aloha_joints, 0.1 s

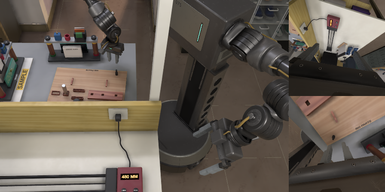R joints 92 43 -125 138 -65 -24 -34, 330 -288 121, 1 0 -100, 54 -84 0, 32. L joints 150 74 -124 108 -72 22 95, 499 455 468, 47 -33 -82, 57 82 0, 110. Torso joints 826. Base. Camera 867 605 1226, -38 -44 -81, -79 61 4
[2.614, 1.289, -2.171, 1.883, -1.249, 0.386, 1.654, 1.00, 1.603, 0.753, -2.177, 2.403, -1.132, -0.410, -0.590, 0.29, 0.826, 0.000, 0.000, 0.000]

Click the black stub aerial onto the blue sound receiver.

[2.617, 1.290, -2.170, 1.887, -1.250, 0.386, 1.657, 1.00, 1.513, 0.703, -2.179, 2.354, -1.108, -0.477, -0.564, 0.29, 0.826, 0.000, 0.000, 0.000]
